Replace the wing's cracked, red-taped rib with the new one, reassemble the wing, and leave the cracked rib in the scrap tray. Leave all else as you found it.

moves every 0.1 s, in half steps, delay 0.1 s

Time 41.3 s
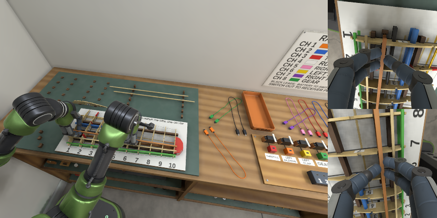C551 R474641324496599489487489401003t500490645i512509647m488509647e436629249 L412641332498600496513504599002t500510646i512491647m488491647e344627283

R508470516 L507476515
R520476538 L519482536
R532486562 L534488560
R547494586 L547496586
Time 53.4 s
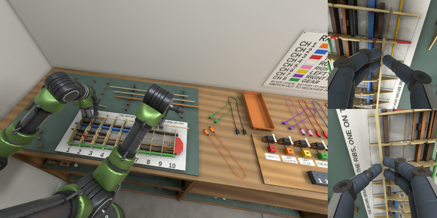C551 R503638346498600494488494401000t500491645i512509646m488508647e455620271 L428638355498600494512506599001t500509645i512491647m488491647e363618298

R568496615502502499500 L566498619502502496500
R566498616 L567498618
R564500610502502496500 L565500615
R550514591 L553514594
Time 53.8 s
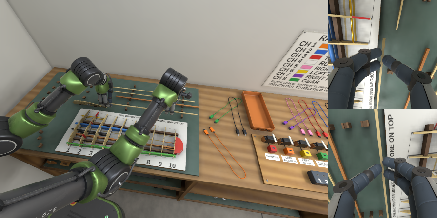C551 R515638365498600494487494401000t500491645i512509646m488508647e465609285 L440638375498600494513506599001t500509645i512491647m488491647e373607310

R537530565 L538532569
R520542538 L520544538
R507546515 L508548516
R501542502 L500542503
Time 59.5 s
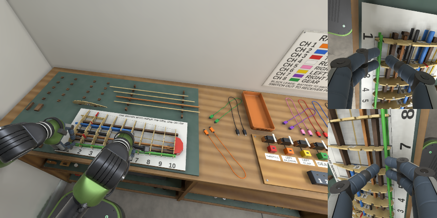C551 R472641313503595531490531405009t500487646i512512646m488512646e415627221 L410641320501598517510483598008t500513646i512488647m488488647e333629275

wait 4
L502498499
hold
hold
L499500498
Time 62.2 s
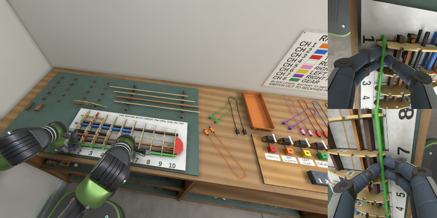C551 R472647313503595531490531405003t500490647i512510647m488510647e413626220 L410647319501598517510483598003t500511646i512491648m488490647e331629274

Rt500506497i500496498m500497498 Lt500494497m500503498
R497500500t500507497i500495498m500496498 Li500505498m500504499
hold
R498498501 L497498500
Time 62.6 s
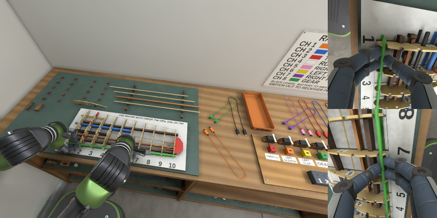C551 R472647313503595531490531405002t500491646i512510647m488510647e413626220 L410647319501598517510483598002t500510645i512491647m488490647e331629274

hold
R498496501 L498496501
R499494498
R499492498 L499494498
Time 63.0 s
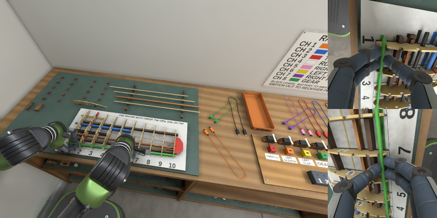C551 R472646313503595531490531405002t500491646i512510647m488510647e413626220 L410646320501598517510483598002t500510645i512491647m488490647e331629274

L499494498
hold
hold
hold
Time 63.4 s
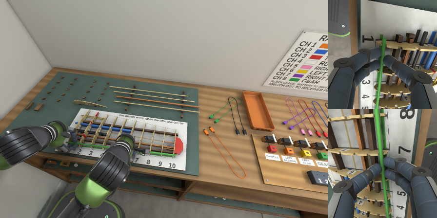C551 R472646313503595531490531405002t500491646i512510647m488510647e413626220 L410646320501599517510483598002t500510645i512491647m488490647e331629275

R499496498 L499498498
R499494498 L499496498
R499488498 L499490498
R497482500 L499482498
R497472500 L499472498
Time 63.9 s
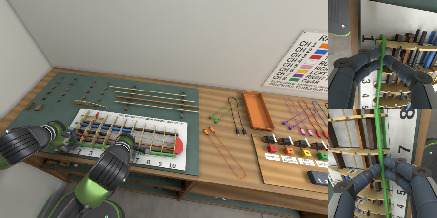C551 R472644313503595531490531405002t500491646i512510647m488510647e414626220 L410644320501599517510483598002t500510645i512491647m488490647e332629275

R501464504 L500464503
R512462521498500501500 L512464521497500500500
R527468543496500501500 L527470545
R544478570493502501500 L545480574493502501500
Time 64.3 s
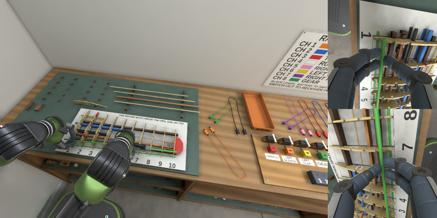C551 R474639316502595530490530405002t500491646i512510647m488510647e419628225 L412639322501599516510484598002t500510645i512491647m488490647e337629276

R556490591493502501500 L557490596493502501500
R563494603491502502500 L563496609490502500500
R565496609490502500500 L565498612490502500500m500505498
R565496609490502500500 L566498614492502499500
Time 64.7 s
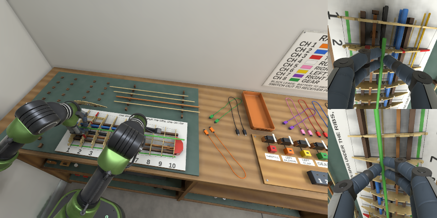C551 R484638332502597525489525404002t500491646i512510647m488510647e434629242 L422638339500599511511489599002t500510645i512491647m488490647e351625285

R564496608492502499500 L565496612492502499500
R564496608492502499500 L565498612492502499500
R564496608492502499500 L565496612492504499500
R564496608492502499500 L565498612492502499500
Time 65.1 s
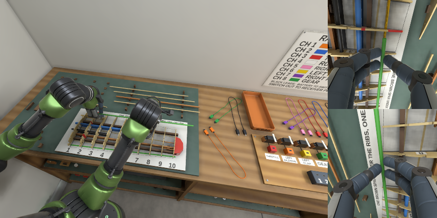C551 R496638350502598519488519403002t500491646i512510647m488510647e447625260 L434638358500600505512495599002t500510645i512491647m488491647e364618297

R560498603492502499500 L561500607492502499500
R548514582493502501500 L549516586
R533532556 L534532560496502498500
R517544530 L517544530
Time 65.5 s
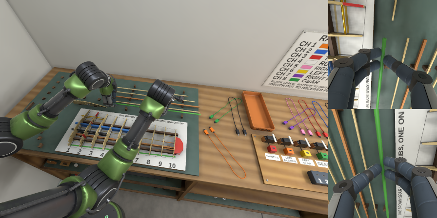C551 R505640365501599514486514402002t500491646i512510647m488510647e456618274 L443641374499600500513500599002t500510646i512491647m488491647e373609307

R506544511 L504544512
R498538501 L498538501
R496532498 L497532500
R497520500 L499520498
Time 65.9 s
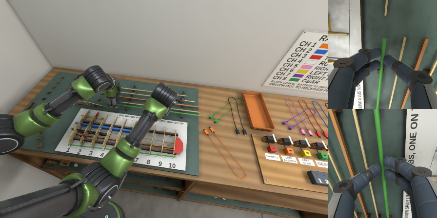C551 R506647367501599514486514402002t500491646i512510647m488510647e455619274 L444647375500600500514500599002t500510645i512491647m488491647e373609308

L499510498
hold
hold
hold
hold
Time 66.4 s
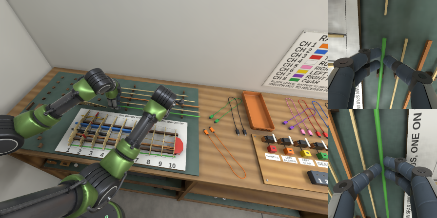C551 R506649367501599514486514402002t500491646i512510647m488510647e455619273 L444649375500600500513500599002t500510645i512491647m488491647e373609308

hold
R497502497 L497502497
R497504497 L497506497
R497506497 L497508497
R499506498 L499506498
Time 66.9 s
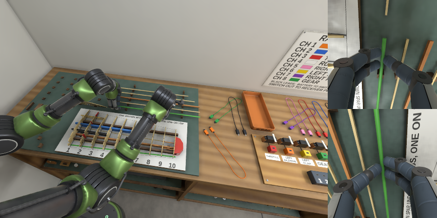C551 R506649367501599514486514402002t500491646i512510647m488510647e455619273 L444650375500600500513500599002t500510645i512491647m488491647e373609307

R497506500499500498500 L497506500
L497504500
hold
hold
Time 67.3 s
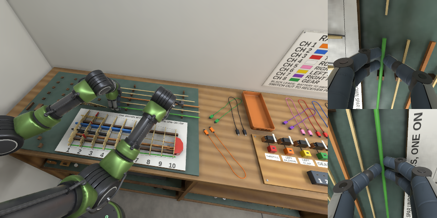C551 R506650367502599514486514402002t500491646i512510647m488510647e455619273 L444651375500600500513500599002t500510646i512491647m488491647e373609307

hold
R497498497t500504499m500497499 Lt500497499i500504498m500504498
Rt500501500i500499500m500499500 Lt500499500i500501500m500501500
Rt500499500i500501500m500501500 Lt500501500i500499500m500499500
Rt500498500i500502500m500502500 Lt500502500i500497500m500497500
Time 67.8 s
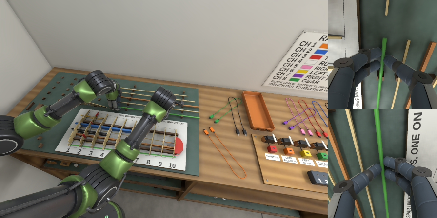C551 R506651367502599514487514402003t500490646i512510647m488510647e455619273 L444651375500600500513500599003t500511646i512490647m488490647e373609307

Rt500497500i500503500m500504500 Lt500503500i500496500m500496500
Ri500503500m500503500 Li500497500m500497500
Rt500498500i500502500m500501500 Li500498500
hold
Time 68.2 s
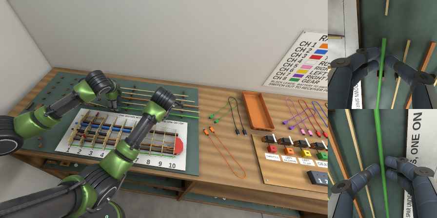C551 R506651367502599514487514402009t500487646i512513647m488513647e455619273 L444651375500600500513500599009t500514646i512487647m488487647e373609307

Li500500499m500500499
R497492500i500499500 L499492498
R497486500 L499486498m500501500
R497476500 L499476498
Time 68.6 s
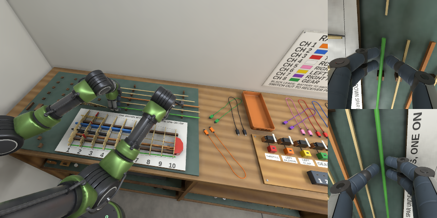C551 R506650367502599514487514402009t500486646i512513647m488513647e455619273 L444650375500600500513500599009t500514646i512487646m488487646e373609307

R499466498 L496468498
R499452498 L492454496
R499444498 L484446493i500501500
R497450500 L456452481
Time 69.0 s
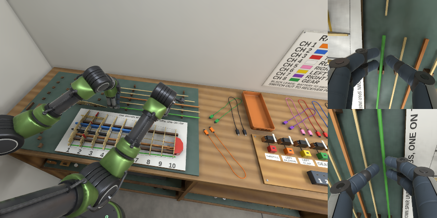C551 R506643367502599514487514402009t500486646i512512647m488513647e456618274 L444644375500600500514500599009t500514646i512487646m488488647e373609308

R497462500 L422468468
R496474498 L395484456
R496480498 L384492452
R497484497 L383494451
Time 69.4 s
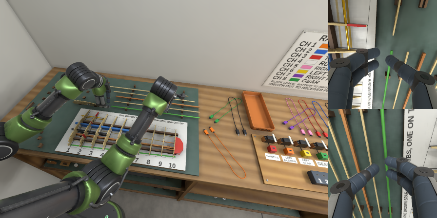C551 R506638367502599514486514402009t500486646i512512647m488513647e457617276 L429640369501600501513499599009t500514646i512488646m488488647e363617302

R499486498 L386496451
R499488498 L398496457498498501500
R499488498 L413496462
R499490498 L432496470
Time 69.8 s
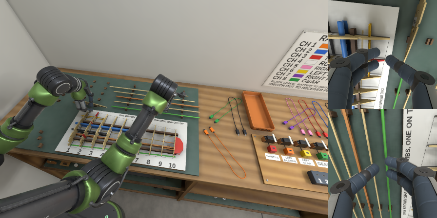C551 R506636367502599514487514402009t500486646i512512647m488513647e457617276 L412639362501600500513500599009t500514646i512488646m488488647e351623295

R499492498 L445498477
R497494500 L458498483
R497494500 L467498485
hold
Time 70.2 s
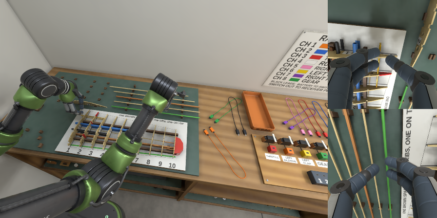C551 R506636367502599514487514402009t500486646i512512647m488513647e457617277 L404639359500600500513500599009t500514646i512488646m488488647e346626291

hold
R499498498
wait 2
L496506498
L496514498
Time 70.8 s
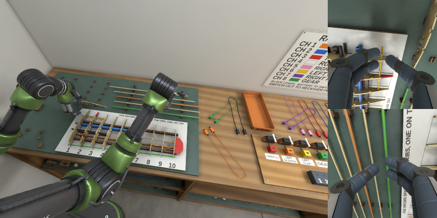C551 R506635367502599514487514402009t500486646i512512647m488513647e457617277 L403639358500600500513500599009t500514646i512488646m488488647e345626291

L496520498
L497522497
L497522497
L499522498
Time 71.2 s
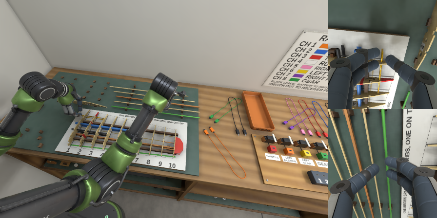C551 R506635367502599514487514402009t500486646i512512647m488513647e457617277 L403643358500600500513500599009t500514646i512488646m488488647e343626289

L497522500
L497522500
L497518500
L499516498
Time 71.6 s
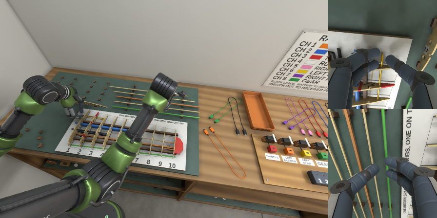C551 R506635367502599514487514402009t500486646i512512647m488513647e457617277 L403646358500600500513500599009t500514646i512488646m488488647e342627288

L499512498
L499510498
hold
hold
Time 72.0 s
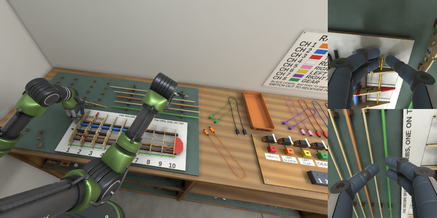C551 R506635367502599514487514402009t500486646i512512647m488513647e457617277 L403648358500600500513500599009t500514646i512488646m488488647e342627288

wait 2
Lt500494499i500504500m500506499
Lm500506499
Lt500494500i500505500m500505500
Lt500499500i500505500m500499500
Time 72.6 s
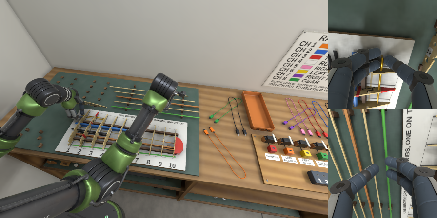C551 R506635367502599514487514402009t500486646i512512647m488513647e457617277 L403648358500600500513500599001t500510645i512491646m488491647e342627288

Lt500501500i500505500
Lt500497498i500501499m500503498
Lt500496498m500504499
Li500499499
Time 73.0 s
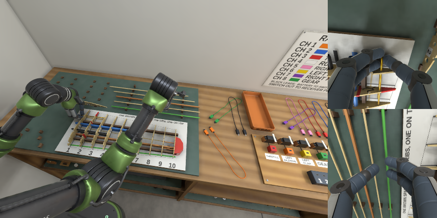C551 R506635367502599514487514402009t500486646i512512647m488513647e457617277 L403648358500600500513500599000t500509645i512495646m488490646e342627288

Lm500504499
hold
hold
L494498499
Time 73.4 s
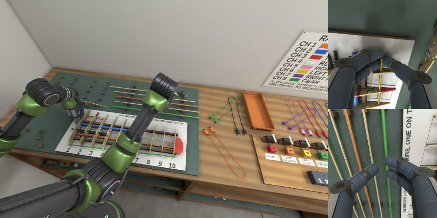C551 R506635367502599514487514402009t500486646i512512647m488513647e457617277 L403648358500600500513500599000t500508645i512494645m488491647e342627288

L489498499
L484500500
L480500501
L473500501
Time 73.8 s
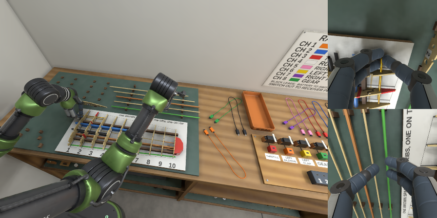C551 R506635367502599514487514402009t500486646i512512647m488513647e457617277 L401648359500600500513500599000t500508645i512494645m488491647e341627287

L463498502
L451498503
L443498505
L443500505
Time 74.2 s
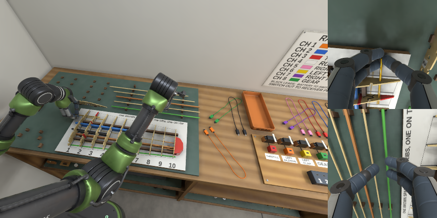C551 R506635367502599514487514402009t500486646i512512647m488513647e457617277 L394648359500600500513500599000t500508645i512494645m488491647e337628285

L448498506
L457500504
L467500504
L478504502501500494500
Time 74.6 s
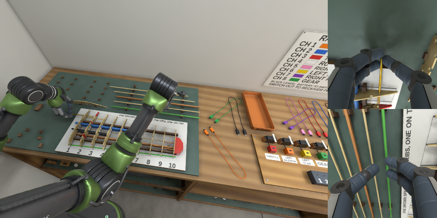C551 R506635367502599514487514402009t500486646i512512647m488513647e457617277 L387648360500600500513500599000t500508645i512494645m488491647e334629283

L487510500500500487500
L493514498498500481500t500498500m500505498
L494516499498500478500
L496516498498500478500
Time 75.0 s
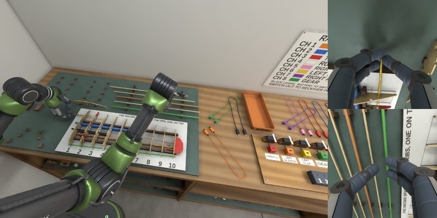C551 R506635367502599514487514402009t500486646i512512647m488513647e457617277 L385651361509600499513500599000t500508645i512494645m488491647e331629280

L497516500498500481500
L499510498499500486500
hold
hold
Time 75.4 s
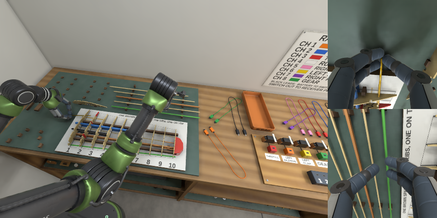C551 R506635367502599514487514402009t500486646i512512647m488513647e457617277 L385653361518598497513500599000t500508646i512494645m488491647e328629278

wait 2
Lt500499499m500503499
Lt500501500m500501500
Lt500502500i500498500m500498500
Lt500503500i500497500m500497500
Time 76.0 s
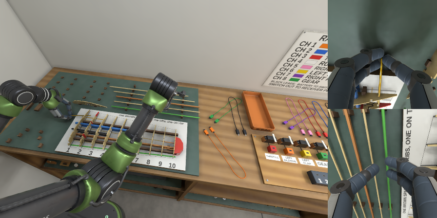C551 R506635367502599514487514402009t500486646i512512647m488513647e457617277 L386653361518598498513500599000t500509646i512494645m488491647e328629277

Lt500504500i500496500m500496500
Lt500504500m500497500
Li500497501m500499500
Lt500501500i500497501
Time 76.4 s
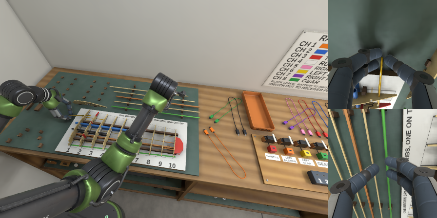C551 R506635367502599514487514402009t500486646i512512647m488513647e457617277 L386653361518598498513500599007t500513646i512490645m488487647e328629277

L499496498
L499488498
L499478498
L499466498
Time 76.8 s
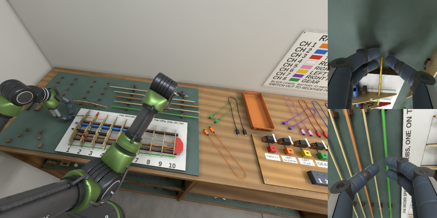C551 R506635367502599514487514402009t500486646i512512647m488513647e457617277 L386651361518598498513500599009t500514646i512488646m488487647e329629278

L499450498
L500430497
L514430476495500507500
L539446443487502516500
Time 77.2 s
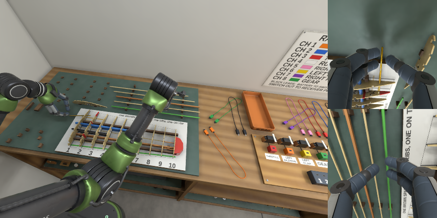C551 R506635367502599514487514402009t500486646i512512647m488513647e457617277 L386642360518598497513500599009t500514646i512488646m488487647e331629282

L557470418479502522500
L565484409476502525500
L557494418479502522500
L545498432484502518500
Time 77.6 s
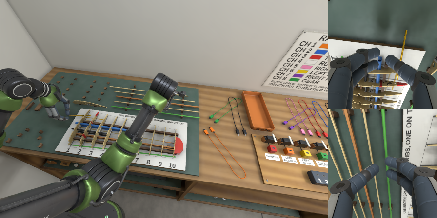C551 R506635367502599514486514402009t500486646i512512647m488513647e457617277 L396638346505599486513513598009t500514646i512488646m488487647e339628286

L532502448487502513500
L522504464490502510500
L514506476
hold
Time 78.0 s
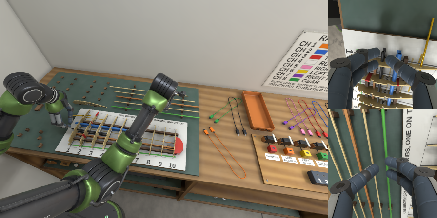C551 R506635367502599514487514402009t500486646i512512647m488513647e457617277 L400638339497598480513520597009t500514646i512488646m488487647e343627287

hold
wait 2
L497506500
L497514500
L497520500
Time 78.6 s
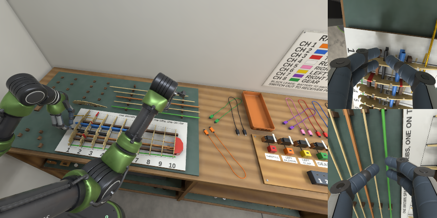C551 R506635367502599514487514402009t500486646i512512647m488513647e457617277 L401639338497598480513520597009t500514646i512488646m488487647e342627287

L499522498
L499522498
L499522498
L499520498
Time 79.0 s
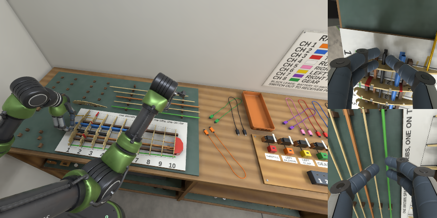C551 R506635367502599514487514402009t500486646i512512647m488513647e457617277 L401643338497598480513521597009t500514646i512488646m488487647e341627285

L497516500
L497512500
L497510500
hold
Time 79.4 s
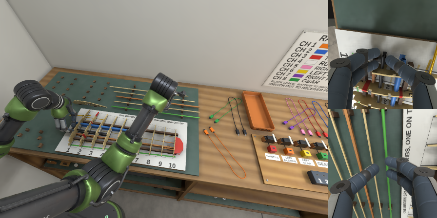C551 R506635367502599514487514402009t500486646i512512647m488513647e457617277 L401646338497598480513520597009t500514646i512488646m488487647e340628285

hold
hold
hold
Lt500495500i500504501m500506500
hold
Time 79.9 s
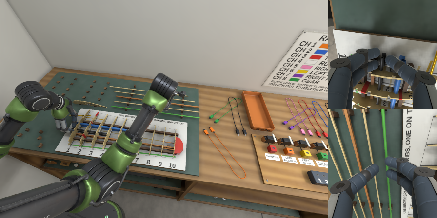C551 R506635367502599514487514402009t500486646i512512647m488513647e457617277 L400647338497598480513520597008t500513646i512488647m488488647e340628284

Lt500495500i500505500m500506500
Lt500500499i500506499m500501499
Lt500496498i500503499m500504498
hold
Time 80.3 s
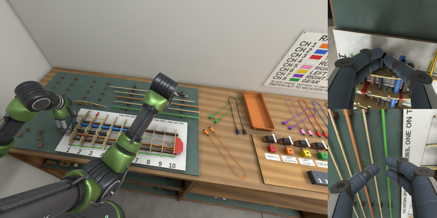C551 R506635367502599514487514402009t500486646i512512647m488513647e457617277 L400647338497598480513520597001t500511646i512494646m488490647e340628285

Li500500499m500505498
hold
hold
hold
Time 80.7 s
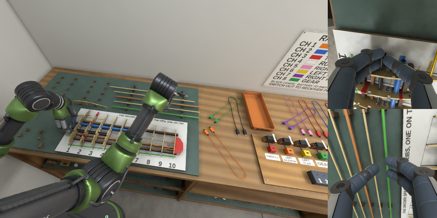C551 R506635367502599514487514402009t500486646i512512647m488513647e457617277 L400647338497598480513520597000t500510645i512494646m488490647e340628284

L494498499
L492498499
L484500500
L477500500
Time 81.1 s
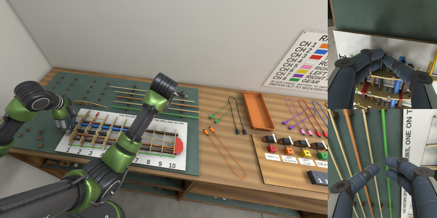C551 R506635367502599514487514402009t500486646i512512647m488513647e457617277 L400647339497598480513520597000t500510645i512494645m488490647e339628284

L468500502
L458498503
L443498505
L429498508
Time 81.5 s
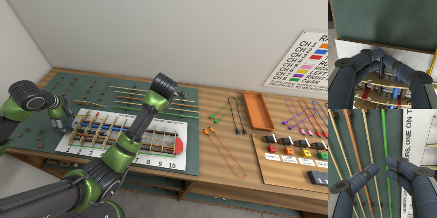C551 R506635367502599514487514402009t500486646i512512647m488513647e457617277 L393647339497598480513521597000t500510645i512494645m488490647e336628282

L422498509
L421500507
L428500507
L440500505
